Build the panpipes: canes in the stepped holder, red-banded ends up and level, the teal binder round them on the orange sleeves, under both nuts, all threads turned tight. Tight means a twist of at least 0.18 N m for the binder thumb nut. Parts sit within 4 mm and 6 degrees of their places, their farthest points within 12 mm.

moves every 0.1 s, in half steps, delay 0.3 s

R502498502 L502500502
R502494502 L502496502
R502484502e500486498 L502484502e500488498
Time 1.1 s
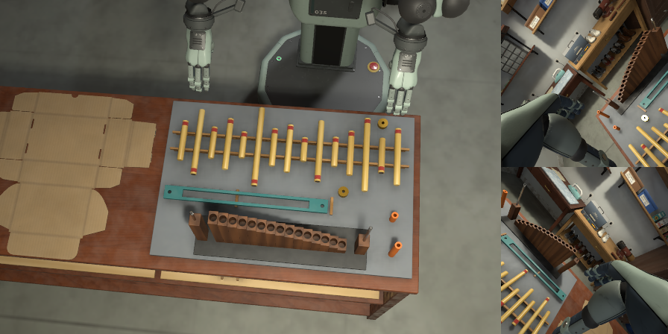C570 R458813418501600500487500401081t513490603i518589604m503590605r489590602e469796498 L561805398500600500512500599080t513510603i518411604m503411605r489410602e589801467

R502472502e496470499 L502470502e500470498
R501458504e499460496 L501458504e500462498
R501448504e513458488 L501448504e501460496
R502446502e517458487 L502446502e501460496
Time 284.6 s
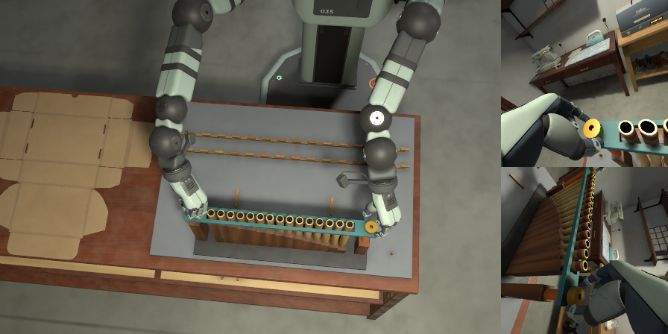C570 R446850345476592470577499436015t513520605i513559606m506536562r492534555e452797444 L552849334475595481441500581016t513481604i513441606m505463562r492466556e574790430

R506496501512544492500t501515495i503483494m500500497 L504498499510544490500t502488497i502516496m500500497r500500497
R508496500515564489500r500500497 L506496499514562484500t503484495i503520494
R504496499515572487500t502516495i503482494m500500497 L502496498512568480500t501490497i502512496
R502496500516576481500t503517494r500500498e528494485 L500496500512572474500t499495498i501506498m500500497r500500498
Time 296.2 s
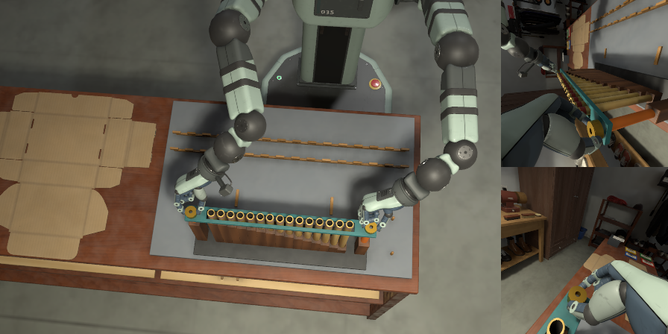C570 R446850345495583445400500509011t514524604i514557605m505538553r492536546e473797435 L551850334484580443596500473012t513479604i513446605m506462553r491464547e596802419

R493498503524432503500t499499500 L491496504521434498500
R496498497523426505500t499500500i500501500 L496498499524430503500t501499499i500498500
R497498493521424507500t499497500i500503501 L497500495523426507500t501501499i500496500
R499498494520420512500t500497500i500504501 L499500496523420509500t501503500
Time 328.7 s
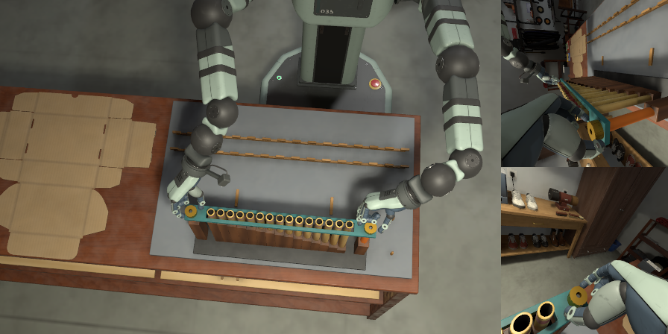C570 R445851346517591463409501459022t513515604i513563605m506537558r492535552e464791442 L551850335479579442594500465022t513485605i513437605m505463562r492466555e599811416

R496494501514446509500m500500501 L495490505515442497500
R498494500515436515500 L497492504523434499500
R500494498516428522500 L498496500526426501500
R505494495519420528500 L499496496523420505500
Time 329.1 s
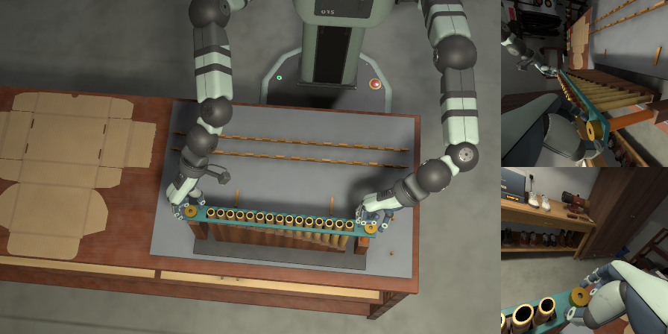C570 R446851345520593470417501445022t513515604i513563605m505537562r492534555e462791443 L551850335489582443598500482022t513485605i513437605m505463562r492466555e594801420

R509494498515416536500 L499494496522414511500
R508496502508414540500 L500494498523410515500
R509494504501412543500 L504492499524406523500
R509494506495414542500 L507492497524404532500
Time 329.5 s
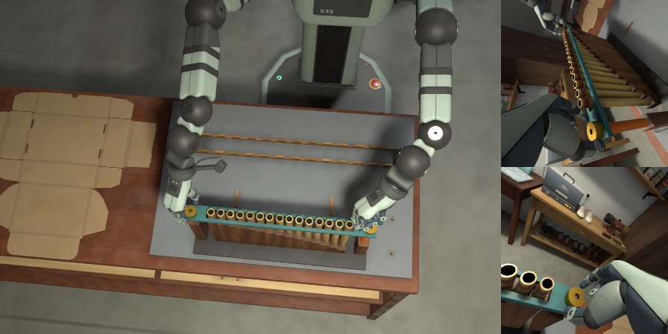C570 R445850345515599493457500410022t513515604i513563605m505536562r492534556e461793442 L551850335516591461593500536022t513485605i513437605m505463562r492466555e582790427

R509494506492420537500 L509496496518404539500
R507498508489424530500 L511498498511406543500
R505498507487430524500 L510496502505410544500
R502498509486434518500 L509496504497414542500
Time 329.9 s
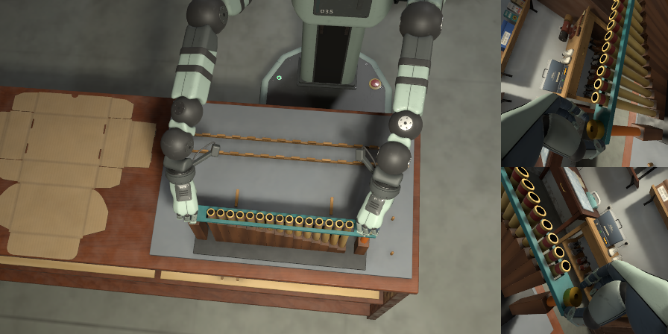C570 R445849345485599495522499402022t513515604i513563605m505536562r492534556e461793442 L551848335516598491547500588022t513485605i513437605m505463562r492466555e576789430

R501498506490454510500 L507498506492418537500
R501498504495480503500 L505500507488424530500
L505500507485428523500
L505500507486432519500
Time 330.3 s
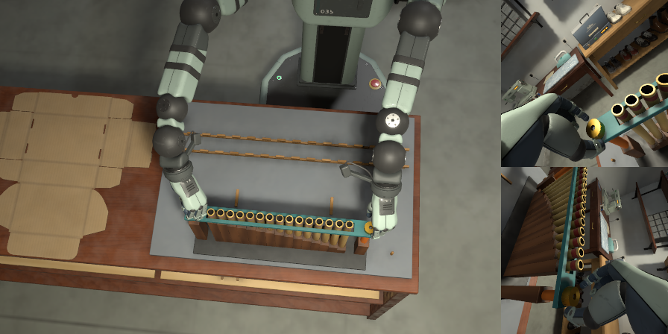C570 R446849345474593475569500428022t513515604i513563605m505536562r492534556e456794443 L551848335486599497480500598022t513485605i513437605m505463562r492466555e575788431

L503500505489452514500
L501500504495478505500
hold
hold
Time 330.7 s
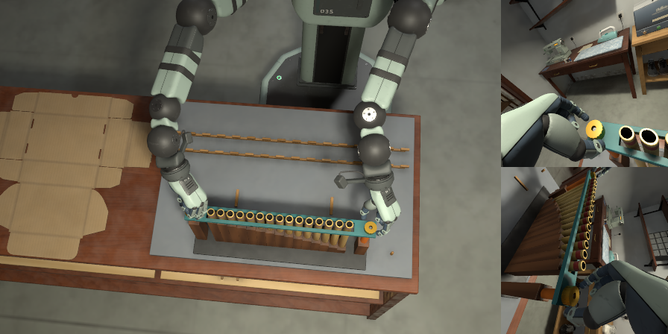C570 R446849345475592471576499435022t513515604i513563605m505536562r492534556e455796443 L551848335474593475431500572022t513485605i513437605m505463562r492466555e569789433

hold
hold
L504498501
R502498502 L504500499
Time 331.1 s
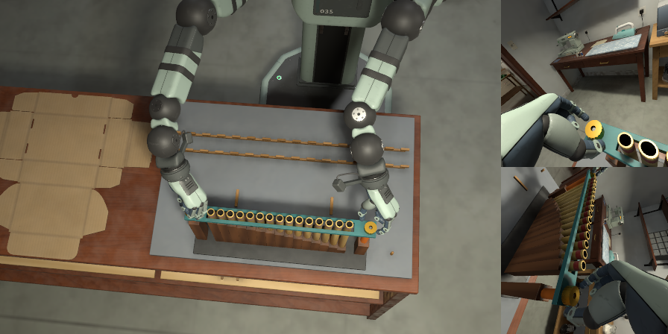C570 R445849345475592471575499434022t513515604i513563605m505536562r492534556e455796443 L551848335475592471424500565022t513485605i513437605m505463562r492466555e567790433

L506500499
R502498502 L504500499
hold
hold
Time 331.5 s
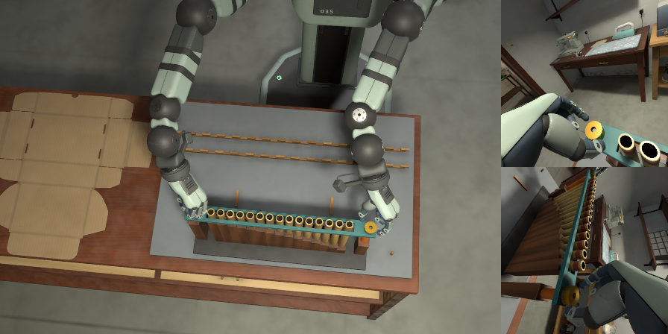C570 R445849345475592471575499434022t513515604i513563605m505536562r492534556e455796443 L552848335475592471424500565022t513485605i513437605m505463562r492466555e567791432

L503498505
Li500499500
Lt500506501i501493501m500499508
Lt500515501i502487501m499490527
Lt500522499i504481500m499465540
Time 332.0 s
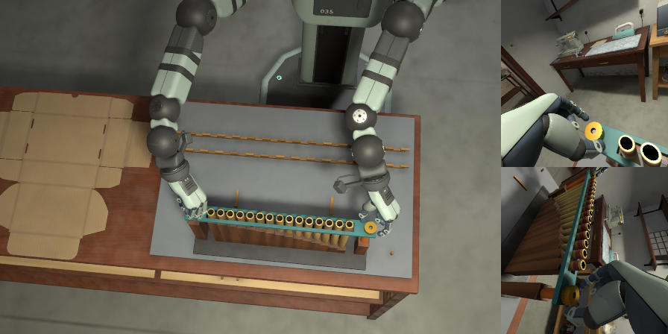C570 R445849345475592471575499434022t513515604i513563605m505536562r492534556e455796443 L552849334475592471424500565022t513485605i513437605m505463562r492466555e567791432

Lt500520498i505482498m500454534
Li505487498m501458516
Lm502478502
Lm501489499
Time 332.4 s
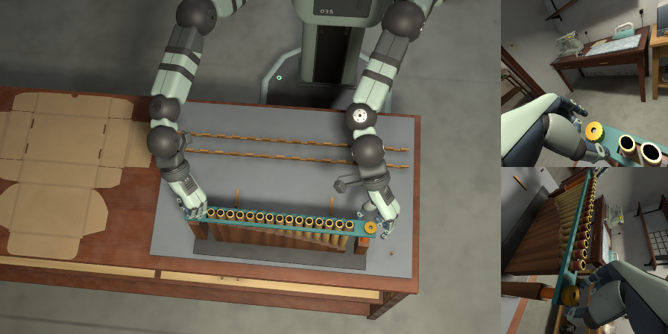C570 R445849345475592471575499434022t513515604i513563605m505536563r492534556e455796443 L552849334475592471424500565046t513498606i515423607m504454589r492466555e567791432

hold
hold
Rt500499500i500503500m500500501
Rt500493501i501509501m499500511
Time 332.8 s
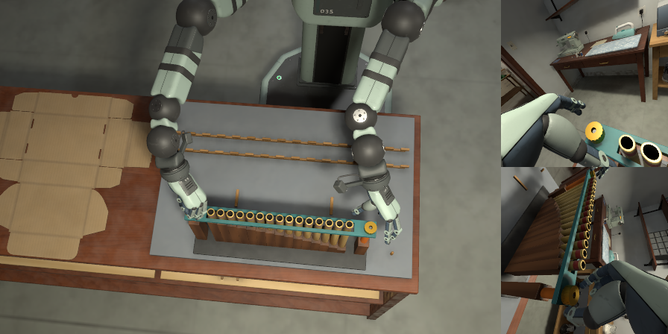C570 R445849345475592471575499434022t513515604i513563605m505536562r492534556e455796443 L552849334475592471424500565080t513510603i520412605m505413605r492466555e567791432

Rt500483501i502515501m498513530
Rt500478499i504521499m499540540
Rt500481498i504515499m499551530
Ri505511498m501537513
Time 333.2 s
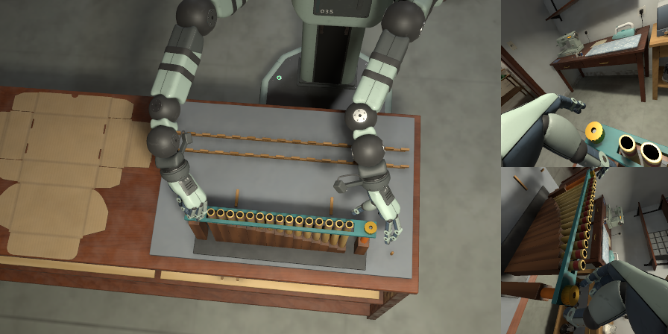C570 R445849345475592471575499434028t513512605i513569606m505536569r492534556e455796443 L552849334475592471424500565080t513511603i520412605m505411605r492466555e567791432

Rm502521501
hold
hold
Rt500501501i501499501m500499500 L504500503t500494501i500502500m500501500
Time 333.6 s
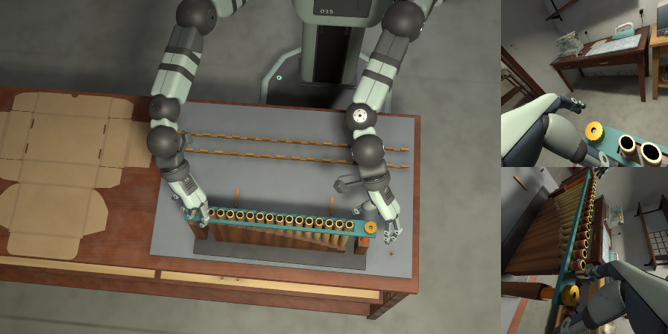C570 R445849345475592471575499434081t513490603i518588605m504583606r492534556e455796443 L552849334475592471424500565080t513511603i520412605m505411605r492466555e567791432

R504500503t500504501i500495501m500494500 L504502503t500491501i500505500m500505500
R504502503t500508501i500492501m500491500 Lt500488501i500508500m500508500
R504502503t500511501i500490500m500489500 L502502502t500489500i500508499m500510500
R503502505t500510501i500490500m500489500 L502504502t500489500m500511500
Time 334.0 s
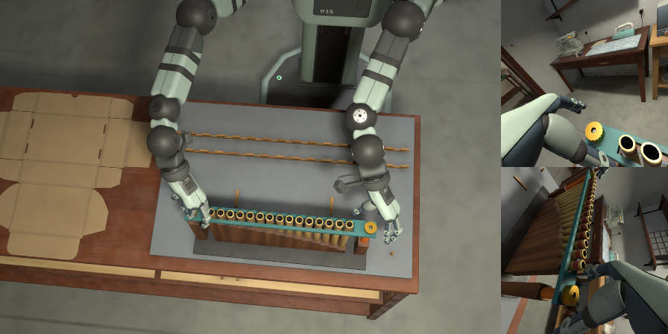C570 R445849345475592471575499434081t512490603i520588605m505588605r492534556e455796443 L552849334475592471424500565080t513508604i520415605m505411605r492466555e567791432

R503502505i500490500m500489500 Lt500489500i501506499m500511500
Rt500504499i500490500m500489500 L503502505t500488500i501507500m500512500
R504500503t500503498i500489500m500489500 L503502505t500492500i500510500m500511500
R504502503t500506499i500489500m500490500 L504502503i500511500m500511500
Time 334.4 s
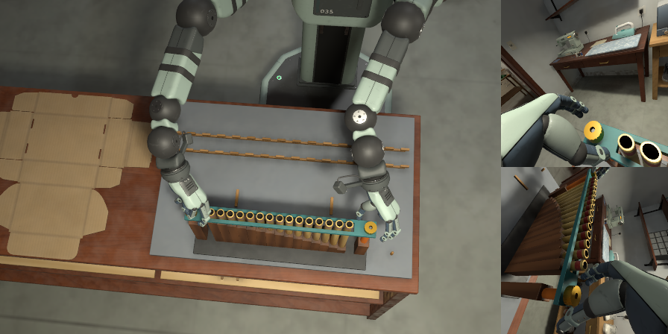C570 R445850345475592471575499434061t512502606i520576605m505575605r492534556e455796443 L552850334475592471424500565057t513494604i519424605m505423605r492466555e567791432

R504502503t500509500i500495500m500495500 L504502503t500497500i500507500m500505500
R503500505500500502500t500511500i500495500m500496500 Lt500497500i500505500m500505500
Rt500503500i500499500m500499500 L502500502t500497500i500504500
Rt500506499i500494499m500495499r500500499 Li500502500
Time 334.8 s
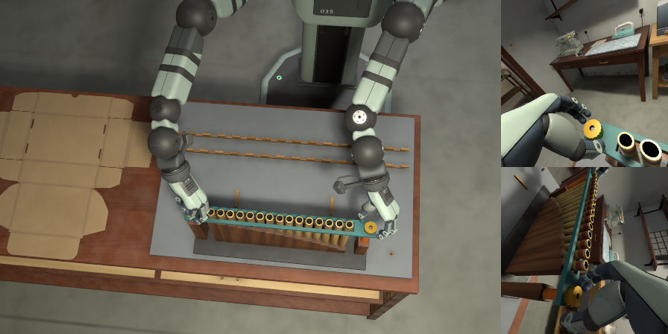C570 R445850345475592471575499434043t513507605i520563605m505562605r492534556e455796443 L552850334475592471424500565036t513485604i520436605m505437605r492466555e567791432

Rt500501500i500498500m500498500r499500500 Lt501490498i499505499m500506498r500500498
Rt500504500i500496500m500496500r499500500 Lt500498500i500502500m500503500r500500501
Rt500506500i500496500m500496500r500500501 Lt500497500i500504500m500504500r500500501
Rt500509500i500495500m500495500 Lt500503501i500503501m500498501r500500501
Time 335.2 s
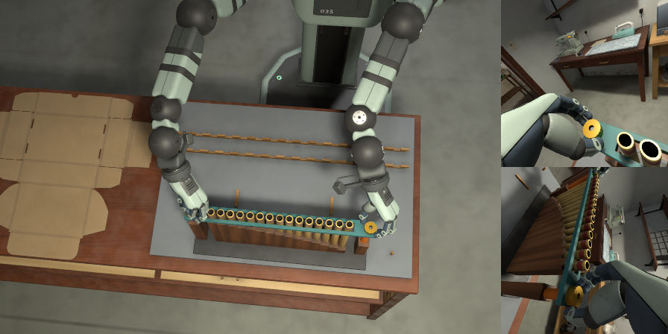C570 R445850345475592471575500434031t513515604i520558605m505558605r492534555e455796443 L552850334475592471424500565029t513481604i520440605m505440605r492466555e567792432

Rt500504500i500499500m500499500r501500500 Li500504500
Rt501509498i499496499m500496498r500500498 Lt500493498i500502499m500503499r500500499
Rt502519494i499491497m500491496 Lt501482495i499507497m500509497r500500498
Rt503526490i498487495m499488494r500500497 Lt502473490i498512496m499514495r500500497
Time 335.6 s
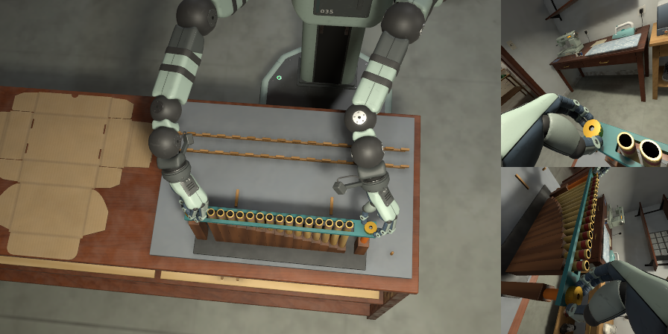C570 R446850345475592471575500434023t512520605i520556606m505555606r492534556e455796443 L552850334475592471424500565024t513480605i520443606m505443605r492466556e567792432

Rt503524491 Lt503474490i498513496
R504498503t503525490i498484495m499486494r500500498 Lt502482494i499510497m500509497r500500498
Rr500500498 Lt502483495r500500498
Rr500500498 Lr500500498
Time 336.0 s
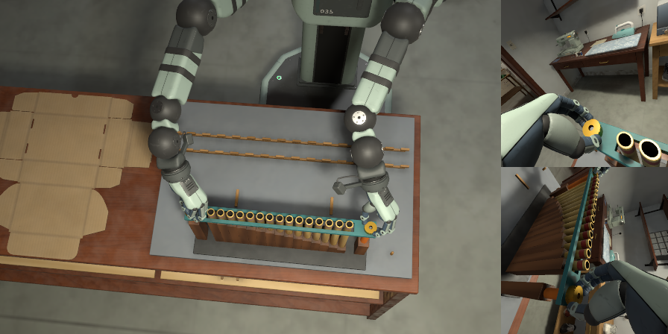C570 R445850345475592471575500434019t512523604i520555605m505554604r492534553e455796443 L551851334475592471424500565019t512477604i519444605m505445605r492466553e567792432

Rt503526490m501488495r500500498 Lr500500498
R504498503500502500500t502519494i499489496m501491497r500500498 L504498503500502500500
R502498502502512498500t502518495i499489497m501492498r500501498 L504498503502512498500r500500498
R504498503505522495500t502517495i498490497r500501498 L504498501505522497500
R504498503505526495500i498490497m499492497 L502498500505526495500t501481493r500499498
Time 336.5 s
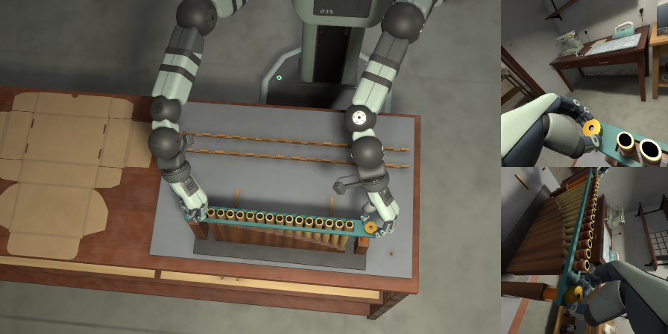C570 R445850345475592471575500434019t512522604i520554605m505553604r492534550e455796443 L552851334475592471424500565020t513477604i520444605m505445605r492466551e567792432

R502498502505526495500t502516495i498491497r500501499 L502498500505526495500t501477492i498511497m499509496
R502498502506526493500t503518494i499490497m499491496r500501499 L502496502506526493500t500475490i498512496m499510495
R502498500506526493500t503517495m500492497 L500496502506526493500t499473490i499513496r500499499
R502498502506526493500r500501499 L500498500506526493500i499514496
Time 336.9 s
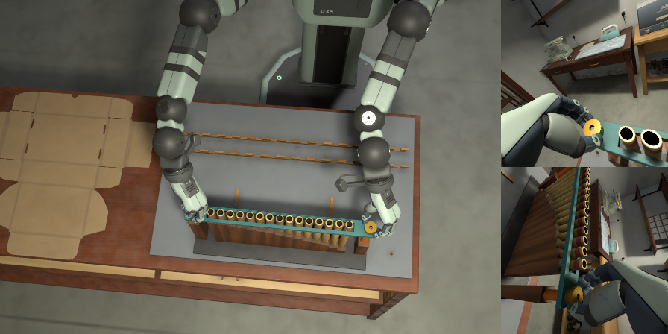C570 R446850345474594478564499423020t512521604i520554605m505553605r492535548e457794443 L552851334474594478435500576020t515478604i520444605m505446604r492466548e570790432

R502498502504526491500 L502498502504528491500t498474490m501510496
R502498502504526491500 L502496502504528491500
R502498502504526491500i498491497 L502496500504526491500t495475490r500499499
R502498502504526489500t504519495i498490497m499491497 L502498502504526491500
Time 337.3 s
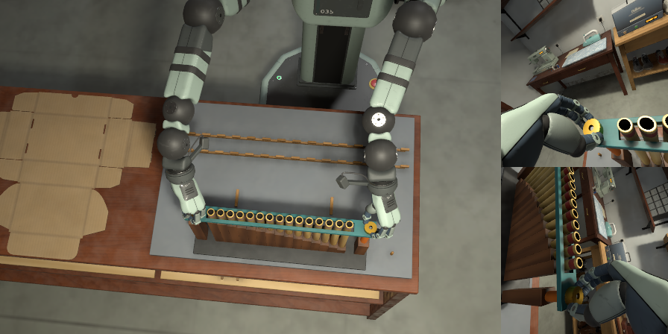C570 R445850345476596487548500412019t512521604i521554605m505553605r492536547e459793443 L552851334476596487451500587018t517477604i520445605m503446604r492465547e572789431

R502498502504526489500t505521493i497489496m499490496 L502498502504526491500
R502500502504526489500t505523492i497488496 L502498502504528491500t492476490
R502500502502524490500 L502496502502526490500
R502500502501516494500i498487496m500490496 L501498504501516494500
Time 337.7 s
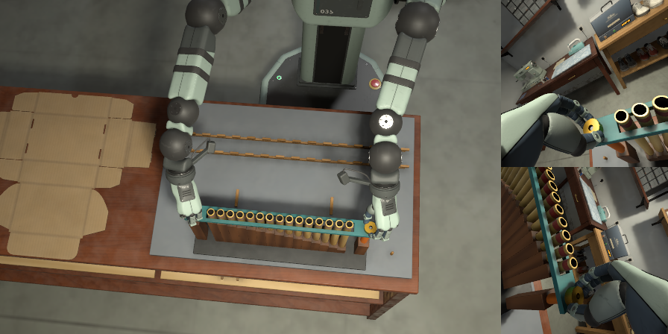C570 R445850345483598494529499404019t511522604i521554605m505553605r492536547e460793442 L552851334482598494469500595018t519476604i520445605m504446604r492464547e574789430

Rt505524492 Lt489476490i499512496
hold
L501498504500502500500t487477490
R502500502500502498500t506522492m500491496 L501498504500504500500
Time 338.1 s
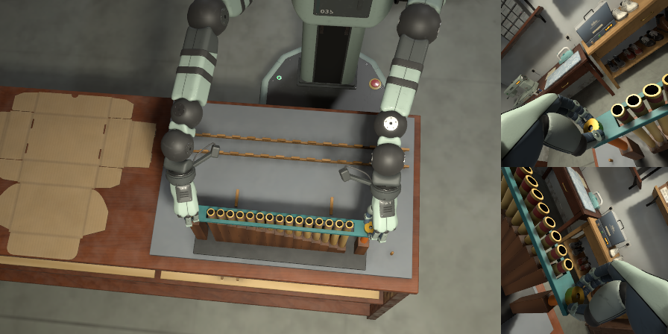C570 R445851345488599498515500401019t511522604i519554605m504552605r492536547e462793441 L552851334488599498483500599017t520476604i519445605m504446604r492464546e575790430

R502500502499512494500 L501498504500510498500t486477490
R502500502500522490500t506522493i499489496 L502498502501516494500
R502500502501526488500 L502498502502520492500
R500500502501528486500 L501498504502520492500
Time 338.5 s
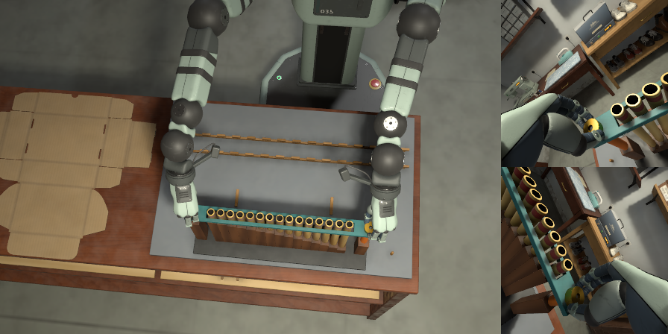C570 R445851345489599498513500401019t511521604i520553605m505552604r492536547e462794441 L552851334489599498484501599017t520475604i520445605m504446604r492464546e574790430

R501500504499528485500
R501500504499528487500
R501500504499528487500
R502500502497528487500t508523492i497488496m500491497 L505498503
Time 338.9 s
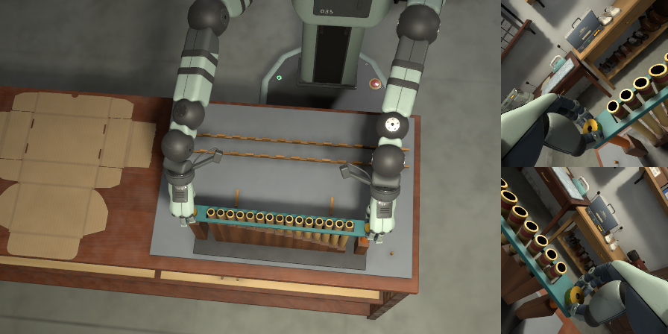C570 R445851345499600500494500400019t511521604i521553605m505552604r492536547e462794441 L551851334494600499497500600018t518475604i520445605m504445605r492464546e575790429

R501500504497528487500
R501500504496526489500
R502500502497516493500
Rt510523493
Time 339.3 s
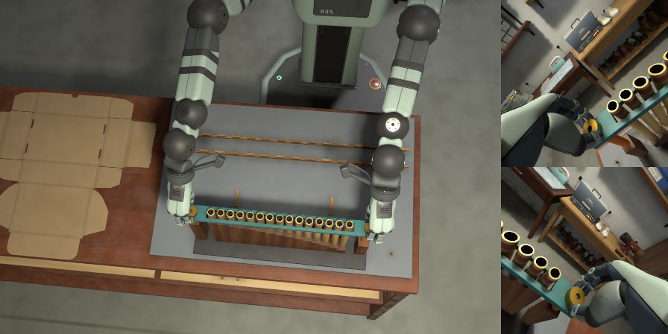C570 R445851345508600497473500404019t510521604i520553605m505553604r492536547e462793441 L551851334494600500497500600018t519475604i520445605m504445605r492464546e575791429

R504500503500502498500 Lt487477490i499512496m501512494
hold
Rt511523493
R504500503498504500500
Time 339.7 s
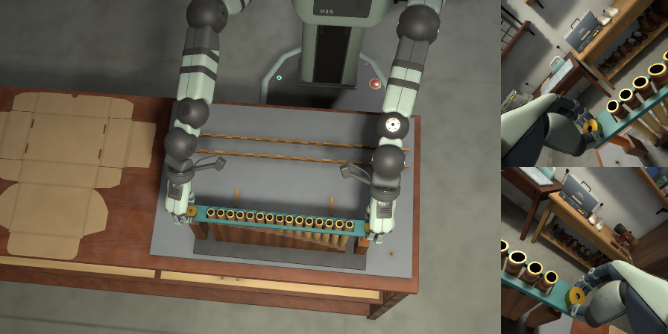C570 R445851345512599495464500407019t509521604i520553605m505553605r492536547e461793442 L551851334494600500497500600018t519475604i520445605m504445605r492464546e575791429

R504500503497514495500t512522493i498489496m499491497
R501500504496524491500e495510495
R501500504494528489500t513522493
R501500504494528489500
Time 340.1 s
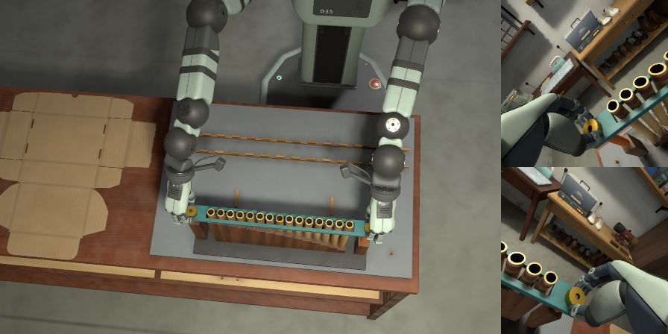C570 R445851345513599495462500407019t509521604i520553605m505553605r492536547e461793442 L551851334494600500497500600018t519475604i520445605m505445605r492464546e575791429

R501500504494530491500
R503498507494530491500t505522492
R503498507494530491500
R501498506493528492500 Li499511497m501512495
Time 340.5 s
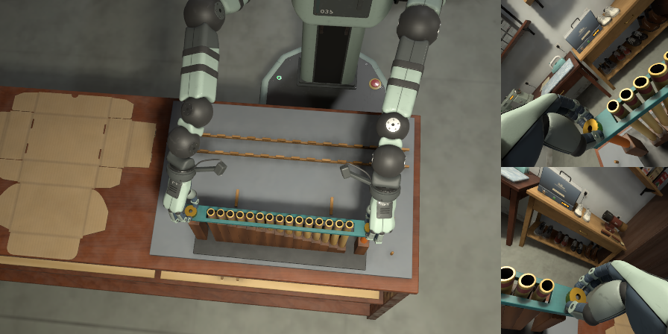C570 R445851345520597488445501417019t515521604i520552605m504553605r492536547e460793442 L551851334494600500497500600018t519476604i521445605m505445605r492464546e575791429

R501498506495518497500
R501498504
Rt507522493i497488496m500488496
hold
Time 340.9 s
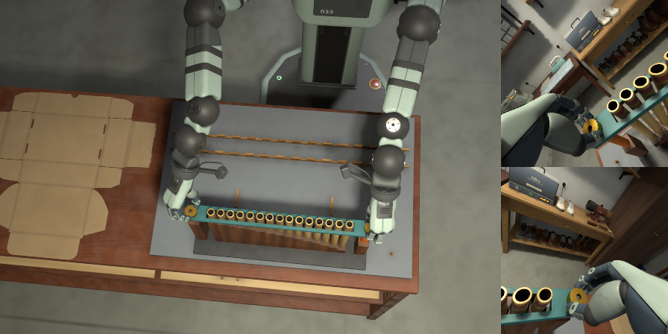C570 R445851345522595479429501429019t513522604i520553605m504554605r492536547e460792443 L551851334494600500496500600018t519476604i521445605m505445605r492464546e575791429

R501498504500504498500 Lt486477490i498510497m500511495
R501498504498512498500
R501498506495520497500
R501498506493524494500
R501500506495524495500t509520493i498489495m501489496
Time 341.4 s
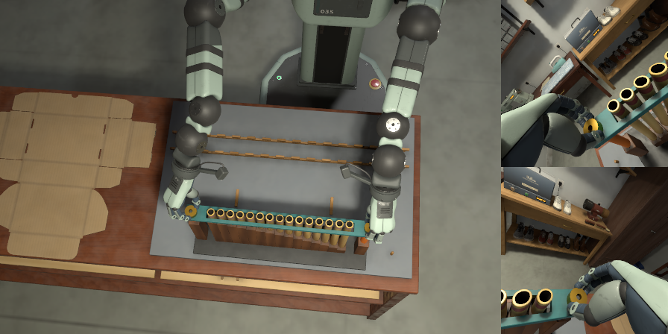C570 R445851345522595478427501431019t512522604i520553606m504554605r492536547e460792443 L551851334494600500496500600018t519476604i521445605m505445605r492464546e575791429

R501500506495524495500
R503498505493524496500
R505498503495524497500
R505498503495522497500
